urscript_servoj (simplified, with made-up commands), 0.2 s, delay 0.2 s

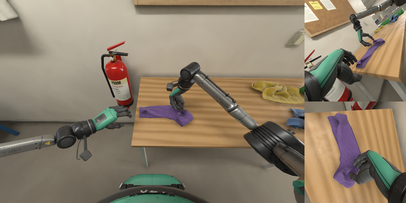R joints 49 31 -44 98 50 -103 7, 461 -146 874, -42 -32 -85, 69 50 -52, 27, tips 15 26 124, 21 67 125, 4 68 125, -13 68 122, -28 70 110. L joints 75 84 -112 130 -103 -15 162, 382 130 885, 38 -47 -79, -51 61 -61, 44, tips 15 -18 124, 21 -77 125, 4 -76 125, -12 -77 121, -27 -78 109. Torso joints 266. Base. Head 0 43. Camera 127 0 1316, 66 0 -75, 0 -100 0
right: servoj([0.8590, 0.5393, -0.7709, 1.7038, 0.8807, -1.7938, 0.1286])
right: rq_move(184)
right: set_thumb([0.015, 0.026, 0.124])
right: set_index([0.021, 0.067, 0.125])
right: set_middle([0.004, 0.068, 0.125])
right: set_ring([-0.013, 0.068, 0.122])
right: set_little([-0.028, 0.070, 0.110])
left: servoj([1.3043, 1.4679, -1.9602, 2.2748, -1.7902, -0.2648, 2.8324])
left: rq_move(139)
left: set_thumb([0.015, -0.018, 0.124])
left: set_index([0.021, -0.077, 0.125])
left: set_middle([0.004, -0.076, 0.125])
left: set_ring([-0.012, -0.077, 0.121])
left: set_little([-0.027, -0.078, 0.109])
set_torso([0.266])
set_base([0.000, 0.000, 0.0000])
set_head([-0.0014, 0.7508])

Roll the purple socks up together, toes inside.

right: servoj([0.6892, 0.7079, -0.6212, 1.9851, 0.8985, -1.6009, 0.1593])
right: rq_move(149)
right: set_thumb([0.015, 0.019, 0.124])
right: set_index([0.021, 0.074, 0.125])
right: set_middle([0.004, 0.074, 0.125])
right: set_ring([-0.013, 0.075, 0.122])
right: set_little([-0.028, 0.077, 0.110])
left: servoj([1.3045, 1.4679, -1.9604, 2.2744, -1.7918, -0.2649, 2.8342])
left: rq_move(137)
left: set_thumb([0.015, -0.017, 0.125])
set_base([0.000, 0.000, -0.0001])
